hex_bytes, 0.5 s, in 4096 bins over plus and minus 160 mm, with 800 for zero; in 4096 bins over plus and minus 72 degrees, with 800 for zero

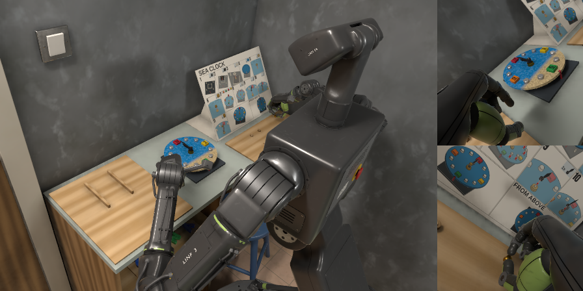R 335 829 1330, -5 100 4, -75 -7 66, 1, tips 18 34 107, 19 56 109, 6 44 71, -10 40 63, -21 39 56. L -50 765 812, 17 93 31, 31 25 -92, 15, tips 15 -26 124, 15 -68 125, 6 -43 74, -10 -41 66, -22 -39 60. Base. Camera 864, 6 61 79, 100 -9 0

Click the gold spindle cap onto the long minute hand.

C5A8BB66180E81263BFFF8008008008008008008008007EA8028147E47F781C7E4800800800800800800D9A800800800800800800800800800800800800800800800800800800
